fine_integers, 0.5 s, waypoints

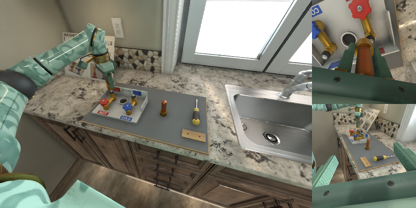R 340 -293 266, 30 95 -7, 91 -27 31, 110. L 509 430 138, 0 -1 -100, 45 89 -1, 34. Base. Camera 140 31 471, 67 27 -69, 38 -93 0
33984,-29322,26562,-13590,-13696,-15992,11000,50926,43016,13789,7301,30499,-185,3352,0,0,0

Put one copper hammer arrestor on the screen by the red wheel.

33986,-29348,26578,-13582,-13702,-15997,11000,51342,44717,12193,4942,30962,-17,2350,0,4,-1
